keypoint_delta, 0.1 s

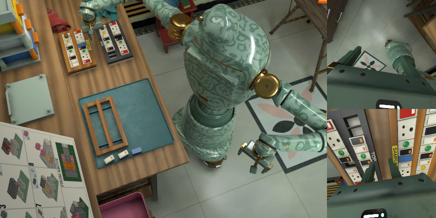R -383 1345 1163, 0 100 0, -92 0 -40, 38. L 386 1227 387, 0 100 0, -75 0 67, 110. Base. Camera 2214, 1 89 46, 100 -1 0

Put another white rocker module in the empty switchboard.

R500500500 L500500500 B526521510
